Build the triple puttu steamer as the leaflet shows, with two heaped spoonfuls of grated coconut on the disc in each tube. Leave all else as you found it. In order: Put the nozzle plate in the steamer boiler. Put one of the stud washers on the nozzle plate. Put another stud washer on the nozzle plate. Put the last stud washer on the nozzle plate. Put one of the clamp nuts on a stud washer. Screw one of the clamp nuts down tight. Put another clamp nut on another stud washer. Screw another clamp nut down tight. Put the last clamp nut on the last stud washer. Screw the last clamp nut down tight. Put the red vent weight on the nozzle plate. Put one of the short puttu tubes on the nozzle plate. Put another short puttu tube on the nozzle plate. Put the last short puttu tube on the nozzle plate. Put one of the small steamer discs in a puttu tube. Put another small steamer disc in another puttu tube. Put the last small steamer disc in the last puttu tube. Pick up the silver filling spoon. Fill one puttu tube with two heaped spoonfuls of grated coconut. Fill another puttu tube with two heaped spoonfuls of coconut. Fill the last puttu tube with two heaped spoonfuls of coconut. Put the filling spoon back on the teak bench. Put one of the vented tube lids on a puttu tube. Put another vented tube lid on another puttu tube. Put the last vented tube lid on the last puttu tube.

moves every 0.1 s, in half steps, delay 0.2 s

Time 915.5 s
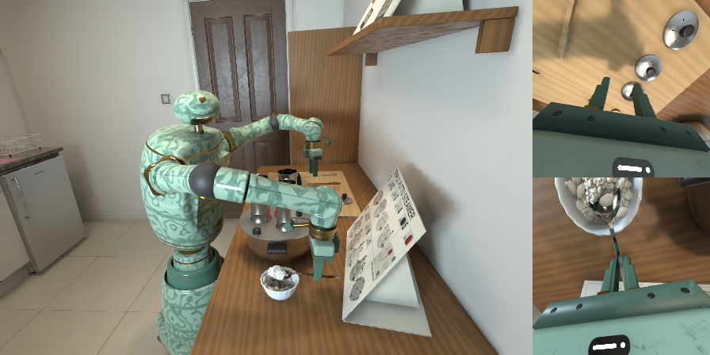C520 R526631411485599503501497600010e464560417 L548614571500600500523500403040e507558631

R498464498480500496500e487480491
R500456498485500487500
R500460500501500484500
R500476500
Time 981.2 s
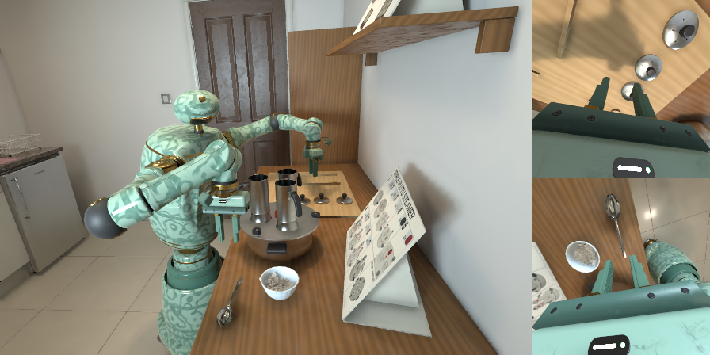C520 R470602413498600491401500517030e407571394 L548614571500600500523500403040e507558630

B513464503
R501504492 B517453503
B519448503
B518449504
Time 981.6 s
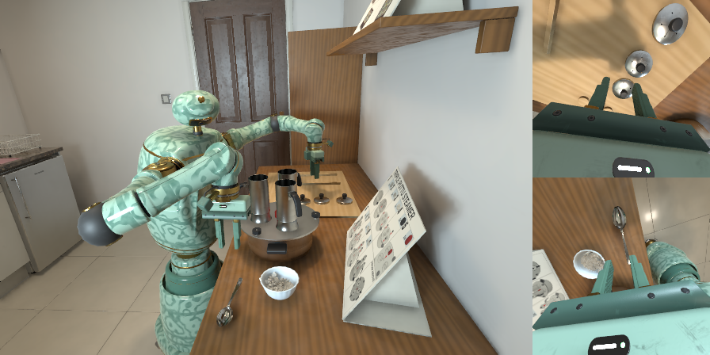C520 R472602400498600491401500516030e409571380 L549614558500600500524500403040e508558617

B516454504
B512465503
B507480501
hold
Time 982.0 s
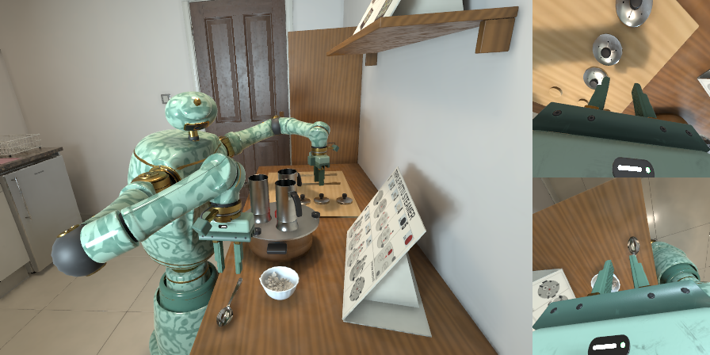C520 R475602378498600491401500515030e412571359 L550614537500600500525500403040e508558598

hold
hold
hold
hold
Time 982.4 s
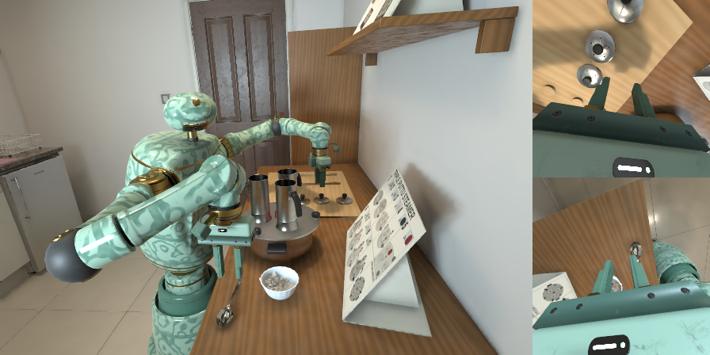C520 R475602378498600491401500515030e413571358 L550614538500600500525500403040e508558596

hold
hold
L504496520
L511498541
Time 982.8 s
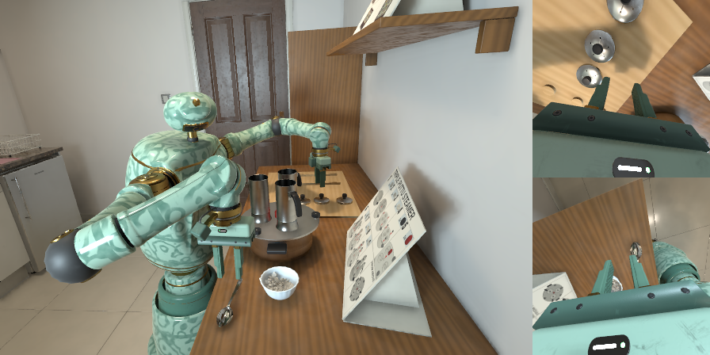C520 R475602378498600491401500515030e412571358 L550614538500600500525500403040e508558596

L517530564
L518564574
L515566559
L509546537
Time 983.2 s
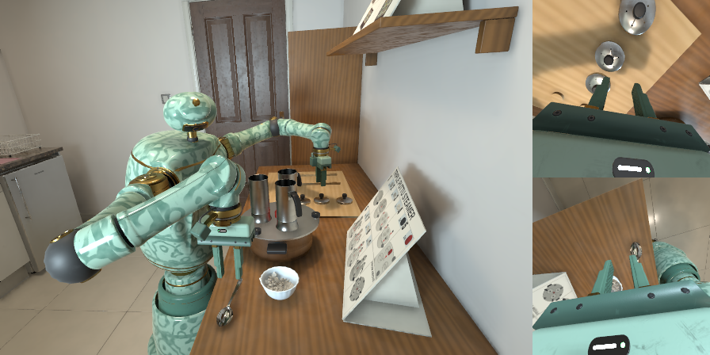C520 R475602378499600491401500515030e412571358 L553620549499600500525500403040e505562602

L505524516
L501514508
L500506504
hold
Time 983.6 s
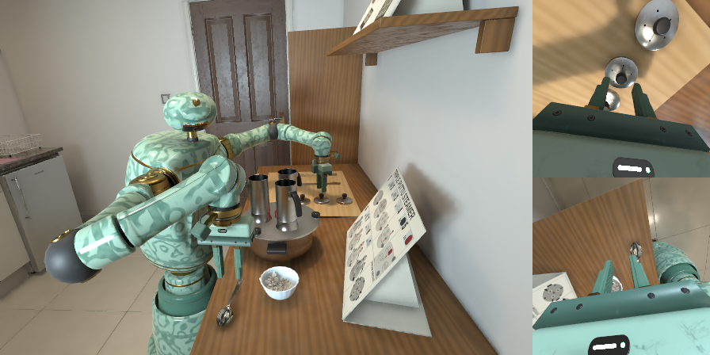C520 R475602378498600491401500515030e412571358 L555627555500600500525500403040e503565604

hold
hold
hold
L500516500
L500534498
